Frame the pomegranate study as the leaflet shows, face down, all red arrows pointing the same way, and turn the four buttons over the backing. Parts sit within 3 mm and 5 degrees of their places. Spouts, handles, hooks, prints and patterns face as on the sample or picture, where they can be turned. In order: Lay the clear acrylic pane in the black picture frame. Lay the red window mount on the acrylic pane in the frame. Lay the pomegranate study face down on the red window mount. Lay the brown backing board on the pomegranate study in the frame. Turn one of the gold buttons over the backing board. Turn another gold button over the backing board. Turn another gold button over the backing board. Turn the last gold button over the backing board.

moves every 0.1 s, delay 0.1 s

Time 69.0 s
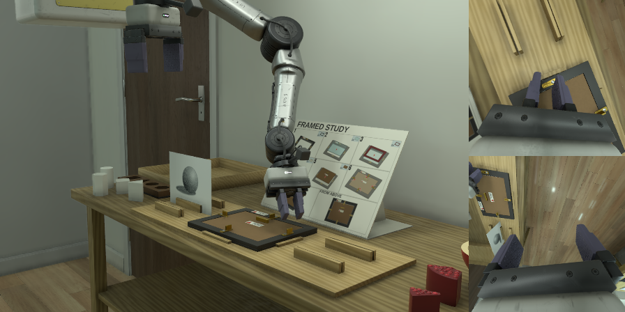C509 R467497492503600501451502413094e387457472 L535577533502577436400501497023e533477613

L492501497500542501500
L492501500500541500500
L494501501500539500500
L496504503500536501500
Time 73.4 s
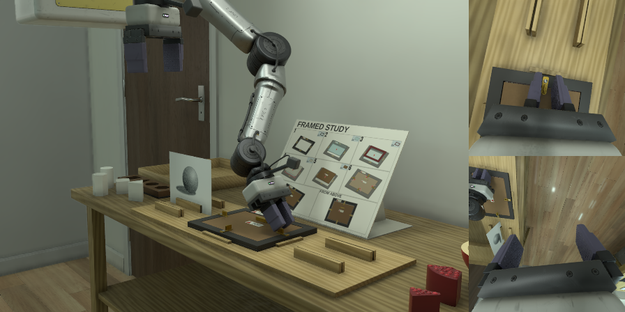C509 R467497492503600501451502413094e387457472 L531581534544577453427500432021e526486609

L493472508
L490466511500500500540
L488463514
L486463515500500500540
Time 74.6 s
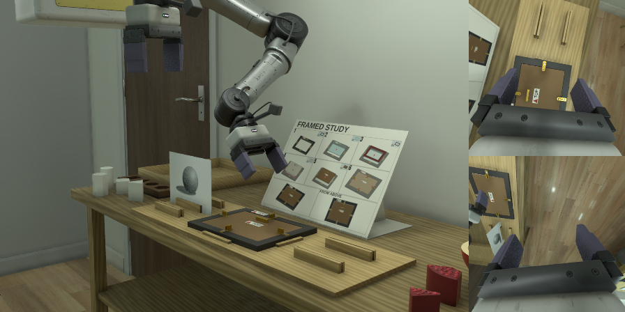C509 R467497492503600501451502413094e387457472 L521554544544577453427500432094e538473622

hold
hold
hold
hold
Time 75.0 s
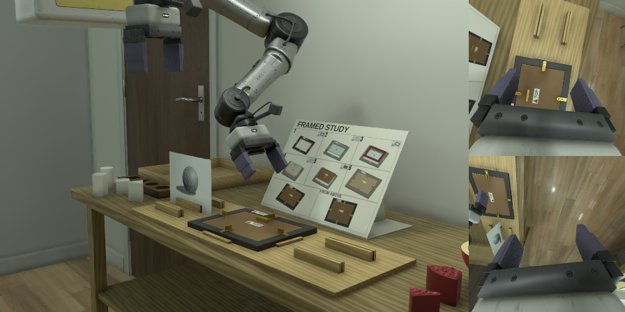C509 R467497492503600501451502413094e387457472 L521554544544577453427500432094e538473622

hold
hold
hold
hold
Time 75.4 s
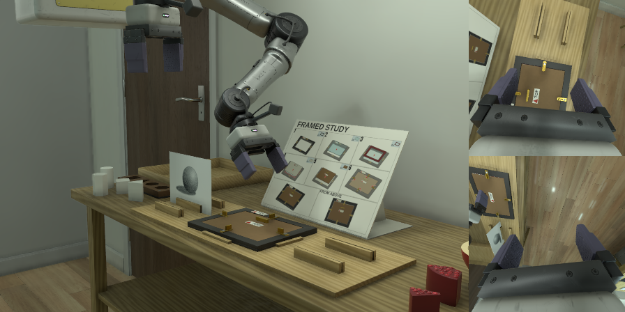C509 R467497492503600501451502413094e387457472 L521554544544577453427500432094e538473622

done
